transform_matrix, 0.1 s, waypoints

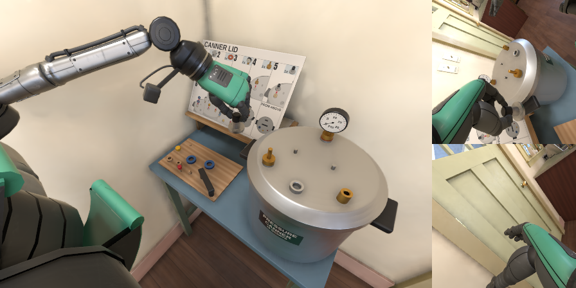R 365 -452 282, 96 22 -17, 23 -97 6, 96, tips 15 -12 123, 21 106 124, 4 106 125, -13 107 122, -28 104 102. L 436 260 338, 42 6 -91, -12 99 1, 7, tips 15 -31 124, 15 -61 125, 7 -45 62, -10 -42 56, -21 -41 51. Base. Head 38 38. Camera 120 53 606, 55 48 -68, 61 -79 -7
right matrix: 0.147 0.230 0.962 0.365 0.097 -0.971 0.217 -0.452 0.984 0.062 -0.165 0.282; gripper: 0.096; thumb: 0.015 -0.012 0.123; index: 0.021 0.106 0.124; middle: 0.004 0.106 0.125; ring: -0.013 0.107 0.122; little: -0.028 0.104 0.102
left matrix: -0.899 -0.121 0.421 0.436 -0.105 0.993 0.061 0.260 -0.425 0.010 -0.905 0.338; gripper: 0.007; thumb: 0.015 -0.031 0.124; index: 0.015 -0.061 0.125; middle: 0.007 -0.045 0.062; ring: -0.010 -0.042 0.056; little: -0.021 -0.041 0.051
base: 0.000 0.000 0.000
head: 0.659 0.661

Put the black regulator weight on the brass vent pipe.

right matrix: 0.144 0.230 0.962 0.365 0.097 -0.971 0.218 -0.452 0.985 0.062 -0.162 0.283
left matrix: -0.905 -0.053 0.421 0.419 -0.045 0.999 0.030 0.197 -0.422 0.008 -0.906 0.366; gripper: 0.000; thumb: 0.016 -0.047 0.119; index: 0.018 -0.047 0.120; ring: -0.010 -0.041 0.058; little: -0.021 -0.040 0.052
head: 0.655 0.662
